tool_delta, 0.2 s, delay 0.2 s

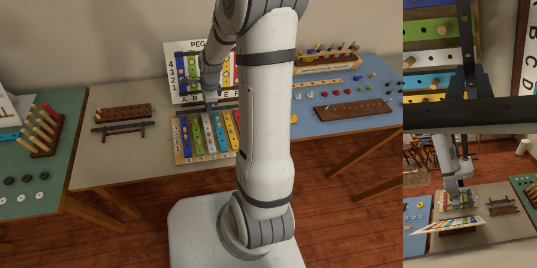R 26 612 534, -2 100 0, -16 0 99, 15. Base. Camera 675, 0 83 55, 100 0 0

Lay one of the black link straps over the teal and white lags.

R489501505500499500493 B500500500
